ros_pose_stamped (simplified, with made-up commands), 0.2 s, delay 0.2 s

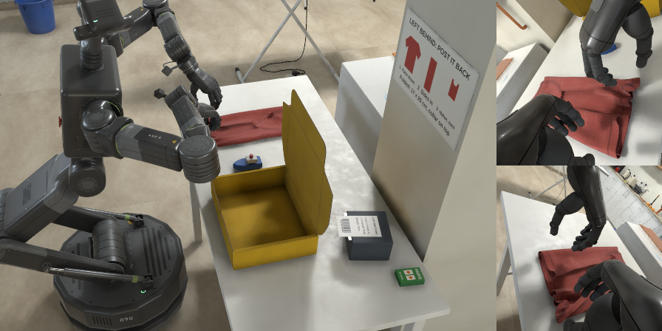R 362 -62 70, 2 3 -100, 74 67 3, 41, tips 15 19 124, 21 75 126, 4 75 125, -13 76 122, -28 77 109. L 396 69 71, -2 2 -100, -76 65 3, 42, tips 15 -19 124, 21 -75 125, 4 -76 125, -13 -75 121, -28 -77 109. Base. Camera 146 -1503 1187, 19 73 -66, 97 -25 0
right_pose: {position: {x: 0.3619, y: -0.0618, z: 0.0701}, orientation: {x: 0.407, y: 0.913, z: 0.016, w: 0.004}}
right_gripper: {position: 0.0414}
right_thumb: {thumb_x: 0.0149, thumb_y: 0.0186, thumb_z: 0.1244}
right_index: {index_x: 0.0209, index_y: 0.0747, index_z: 0.1258}
right_middle: {middle_x: 0.0042, middle_y: 0.0752, middle_z: 0.1252}
right_ring: {ring_x: -0.0125, ring_y: 0.0756, ring_z: 0.1216}
right_little: {little_x: -0.0277, little_y: 0.0774, little_z: 0.1089}
left_pose: {position: {x: 0.3961, y: 0.0690, z: 0.0713}, orientation: {x: 0.421, y: -0.907, z: -0.012, w: 0.004}}
left_gripper: {position: 0.0416}
left_thumb: {thumb_x: 0.0148, thumb_y: -0.0187, thumb_z: 0.1241}
left_index: {index_x: 0.0212, index_y: -0.0751, index_z: 0.1252}
left_middle: {middle_x: 0.0043, middle_y: -0.0756, middle_z: 0.1250}
left_ring: {ring_x: -0.0128, ring_y: -0.0755, ring_z: 0.1214}
left_little: {little_x: -0.0278, little_y: -0.0774, little_z: 0.1092}
base: {forward: 0.0000, left: 0.0000, turn_left: 0.000}

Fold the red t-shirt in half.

right_pose: {position: {x: 0.3727, y: -0.0644, z: 0.0606}, orientation: {x: 0.463, y: 0.886, z: -0.002, w: -0.001}}
right_gripper: {position: 0.0413}
right_thumb: {thumb_x: 0.0150, thumb_y: 0.0183, thumb_z: 0.1244}
right_index: {index_x: 0.0209, index_y: 0.0747, index_z: 0.1257}
right_middle: {middle_x: 0.0043, middle_y: 0.0753, middle_z: 0.1251}
right_ring: {ring_x: -0.0125, ring_y: 0.0757, ring_z: 0.1216}
right_little: {little_x: -0.0276, little_y: 0.0776, little_z: 0.1089}
left_pose: {position: {x: 0.3734, y: 0.0511, z: 0.0613}, orientation: {x: 0.462, y: -0.887, z: 0.000, w: 0.000}}
left_gripper: {position: 0.0414}
left_thumb: {thumb_x: 0.0149, thumb_y: -0.0185, thumb_z: 0.1241}
left_index: {index_x: 0.0212, index_y: -0.0751, index_z: 0.1251}
left_middle: {middle_x: 0.0044, middle_y: -0.0756, middle_z: 0.1250}
left_ring: {ring_x: -0.0127, ring_y: -0.0756, ring_z: 0.1214}
left_little: {little_x: -0.0278, little_y: -0.0776, little_z: 0.1092}
